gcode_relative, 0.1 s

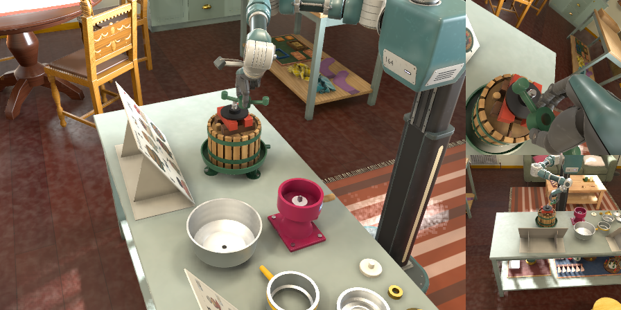R 506 -206 302, 0 -1 -100, -23 -97 1, 29, tips 16 25 124, 23 67 125, 6 70 125, -10 43 56, -22 42 51. Base. Camera 1007 875 980, -32 -74 -60, -92 39 1

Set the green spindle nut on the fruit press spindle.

G91 G1 X1.1 Y-15.1 Z1.1 A0.1 B0.0 C-3.6 S14.0
